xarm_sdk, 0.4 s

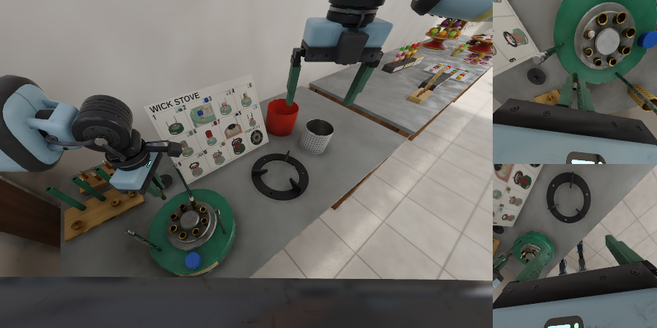R 499 -147 373, 0 0 -100, 0 -100 0, 110. L 404 233 172, 1 1 -100, -100 1 0, 11. Base. Camera 183 0 544, 64 0 -77, 1 -100 0
right.set_servo_cartesian([499.3, -146.5, 373.2, -179.9, 0.0, 0.1])
right.set_gripper_position(850)
left.set_servo_cartesian([404.2, 232.6, 171.8, -179.7, 0.7, -90.6])
left.set_gripper_position(83)
base.move(0.0, 0.0, 0.0)

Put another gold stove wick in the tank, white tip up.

right.set_servo_cartesian([499.1, -146.7, 372.9, -179.9, 0.0, 0.1])
left.set_servo_cartesian([360.2, 200.6, 170.3, -180.0, 0.6, -90.6])
left.set_gripper_position(46)
base.move(0.0, 0.1, 0.0)
